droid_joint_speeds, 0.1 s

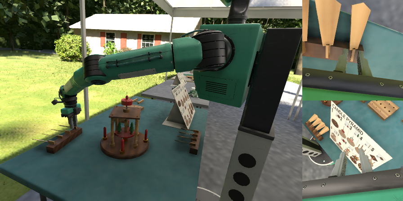R joints 108 110 -92 117 125 -87 -60, 363 -486 427, 20 59 -78, 95 -32 1, 28. L joints 75 28 -109 40 105 -66 34, 740 366 56, -6 -4 -100, 39 -92 1, 22. Torso joints 705. Base. Camera -106 807 515, 55 -78 -30, -80 -59 8

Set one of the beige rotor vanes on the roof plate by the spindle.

[0.00, 0.00, 0.00, 0.00, 0.00, 0.00, 0.00, 0.74, -0.01, 0.01, 0.00, 0.03, -0.01, 0.02, 0.02, 0.80, 0.000, 0.000, 0.000, 0.00]
